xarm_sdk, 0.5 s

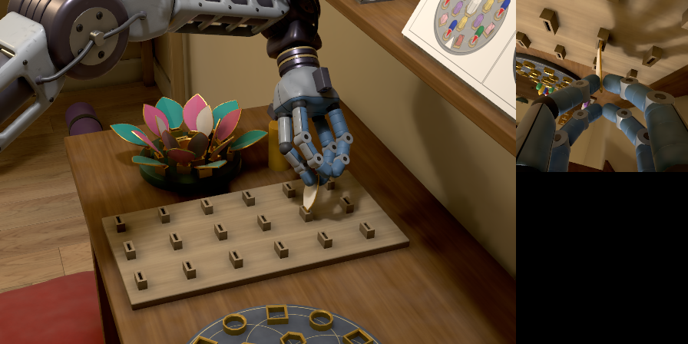R 457 -656 88, -75 7 -66, 17 -94 -29, 1, tips 18 -8 147, 18 9 146, -18 7 148, -18 -7 148. Base. Camera -420 -248 678, 80 -29 -52, -34 -94 0
arm.set_servo_cartesian([456.5, -655.9, 88.3, -156.4, 44.1, 26.8])
arm.set_gripper_position(5)
arm.move_thumb(18.4, -7.9, 147.2)
arm.move_index(18.4, 8.9, 146.4)
arm.move_middle(-18.4, 6.9, 147.6)
arm.move_ring(-18.4, -6.9, 147.6)
base.move(0.0, 0.0, 0.0)

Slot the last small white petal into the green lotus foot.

arm.set_servo_cartesian([466.5, -645.9, 114.1, -156.6, 47.6, 30.0])
arm.set_gripper_position(0)
arm.move_thumb(18.4, -0.5, 143.6)
arm.move_index(18.4, 0.8, 143.8)
arm.move_middle(-18.4, -4.2, 142.8)
arm.move_ring(-18.4, 4.2, 142.7)
base.move(0.0, 0.1, 0.0)
